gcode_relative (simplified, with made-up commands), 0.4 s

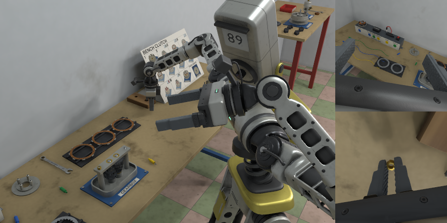R 270 -613 40, 0 0 -100, -18 -98 0, 12. L 345 260 570, 90 -31 -29, -36 -93 -11, 110. Base. Camera 453 856 956, -15 -83 -54, -98 18 -1

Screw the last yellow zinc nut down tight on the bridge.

T1 G91 G1 X21.9 Y56.0 Z42.2 A-0.1 B0.0 C28.4 S0.3
